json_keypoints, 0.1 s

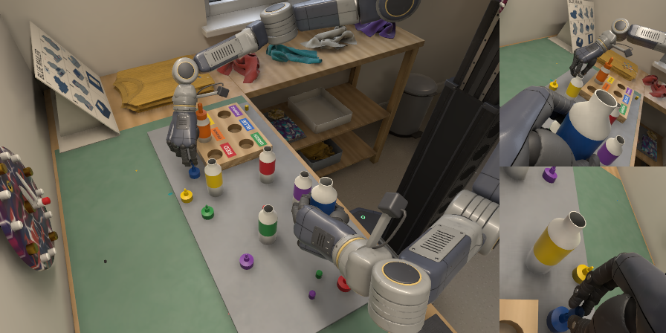R 652 -259 74, 1 -1 -100, 50 87 0, 5, tips 15 35 124, 24 55 125, 6 56 125, -10 43 56, -22 42 51. L 514 133 233, -62 -60 -50, -70 72 0, 18, tips 16 -28 123, 23 -61 124, 6 -63 125, -10 -43 56, -22 -42 51. Base. Camera 804 423 731, -31 -63 -71, -89 45 -1
{"right": {"points": [649.9, -257.9, 193.9, 645.3, -270.0, 73.9, 657.8, -248.1, 73.9], "thumb": [15.4, 35.0, 124.3], "index": [24.0, 54.9, 125.1], "middle": [5.6, 55.7, 125.3], "ring": [-10.3, 43.0, 55.8], "little": [-21.9, 41.6, 50.6]}, "left": {"points": [588.1, 205.8, 293.0, 500.6, 147.1, 232.6, 527.5, 119.6, 232.6], "thumb": [15.6, -28.3, 123.3], "index": [23.4, -60.8, 124.4], "middle": [5.8, -62.8, 124.9], "ring": [-10.3, -42.7, 56.2], "little": [-21.7, -41.5, 51.1]}, "base": [0.0, 0.0, 0.000]}

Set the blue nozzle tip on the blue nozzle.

{"right": {"points": [650.6, -258.1, 188.4, 647.4, -268.0, 68.4, 657.3, -250.6, 68.4], "thumb": [15.4, 46.0, 120.3], "index": [22.6, 50.2, 123.4], "middle": [5.5, 50.0, 122.6], "ring": [-10.5, 43.3, 55.6], "little": [-21.5, 41.6, 50.6]}, "left": {"points": [588.3, 205.9, 292.9, 505.8, 141.9, 232.5, 522.5, 124.8, 232.5], "thumb": [16.3, -36.3, 121.5], "index": [22.9, -57.8, 123.6], "middle": [5.5, -56.7, 122.6], "ring": [-10.7, -42.3, 55.7], "little": [-21.3, -41.5, 51.1]}, "base": [0.2, 0.0, 0.000]}
